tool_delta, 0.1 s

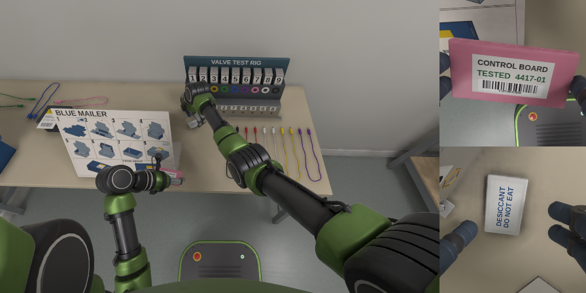R -120 720 603, 5 100 5, 71 0 -70, 63, tips 0 -41 145, 12 39 147, -12 40 147. L -199 674 284, 0 88 47, 98 8 -16, 105, tips 0 60 146, 12 -62 147, -12 -62 147. Base. Head 0 58. Camera 1576, 0 85 53, 100 0 0

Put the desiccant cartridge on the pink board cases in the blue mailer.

R498496514500500500501t500500500i500501500m500500500 L500500500500500500485t500490501i500509501m500508501 B500500500 E499500
